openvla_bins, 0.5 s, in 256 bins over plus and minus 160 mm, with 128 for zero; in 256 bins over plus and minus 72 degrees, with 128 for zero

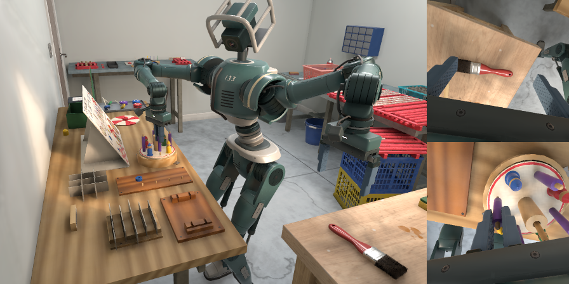R -226 -14 1299, -3 91 41, -75 -29 59, 13. L 298 83 719, -3 91 40, -50 -36 79, 110. Base. Camera 642, 3 -91 -40

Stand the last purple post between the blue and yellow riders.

129 136 132 128 128 128 0 128 128 128 128 128 128 255 128 128 128
